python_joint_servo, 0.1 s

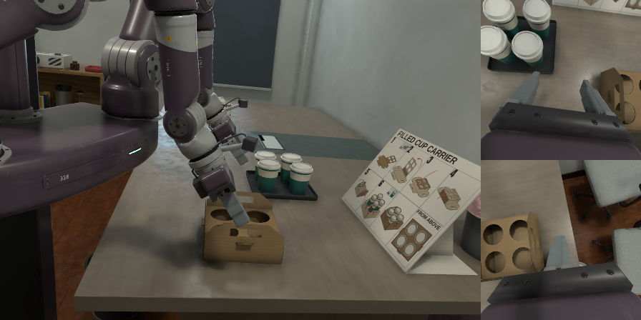R joints -60 47 2 121 52 -26 160, 346 150 153, 51 19 -84, 42 -90 6, 0. L joints 88 28 39 104 103 36 12, 200 554 150, 58 24 -78, 36 -93 -2, 80. Torso joints 744. Base. Camera 549 -488 493, -31 90 -31, 93 35 10
right.servo_j([-1.043, 0.827, 0.038, 2.103, 0.908, -0.457, 2.789])
right.gripper.move(0.000)
left.servo_j([1.537, 0.489, 0.676, 1.821, 1.806, 0.626, 0.205])
left.gripper.move(0.080)
torso.move(0.744)
base.move(0.000, 0.000, 0.000)

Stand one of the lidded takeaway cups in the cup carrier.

right.servo_j([-1.042, 0.826, 0.039, 2.105, 0.906, -0.458, 2.792])
left.servo_j([1.518, 0.672, 0.499, 1.675, 1.576, 0.623, 0.461])
left.gripper.move(0.094)
